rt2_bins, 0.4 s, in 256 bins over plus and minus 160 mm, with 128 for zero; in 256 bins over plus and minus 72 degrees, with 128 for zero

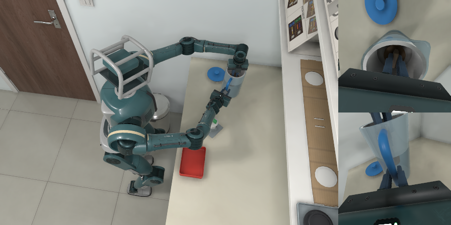R 565 243 115, 48 82 -31, 86 -50 0, 16. L 608 320 166, 0 0 -100, 100 0 0, 12. Base. Camera 259 -766 1548, -2 51 -86, 100 3 0

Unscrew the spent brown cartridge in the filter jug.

0 128 128 128 128 128 128 255 129 128 128 128 128 216 255 128 128 128
